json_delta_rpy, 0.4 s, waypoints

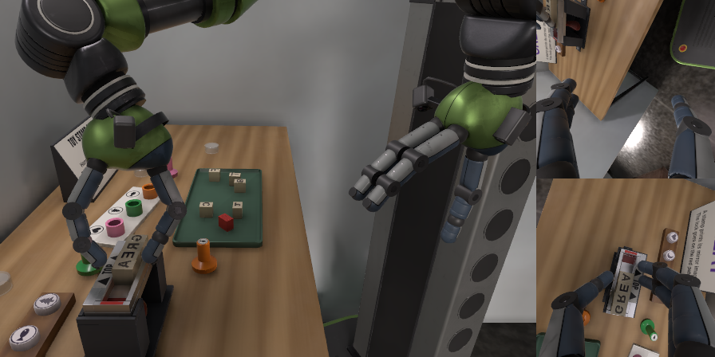R 476 120 116, 19 47 -86, 98 -8 18, 34, tips 0 -26 145, 12 25 146, -12 25 146. L 189 222 156, 51 0 -86, -86 0 -51, 126, tips 0 75 145, 12 -74 147, -12 -74 147. Base. Camera 476 485 370, -36 -82 -44, -92 39 2

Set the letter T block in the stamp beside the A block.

{"right": {"position": {"x": -9.4, "y": -17.9, "z": 26.1}, "rotation": {"roll": -1.3, "pitch": -8.3, "yaw": 19.6}, "thumb": {"thumb_x": 0.0, "thumb_y": -0.1, "thumb_z": 0.0}, "index": {"index_x": 0.0, "index_y": -0.1, "index_z": -0.2}, "middle": {"middle_x": 0.0, "middle_y": -1.0, "middle_z": 0.0}}}
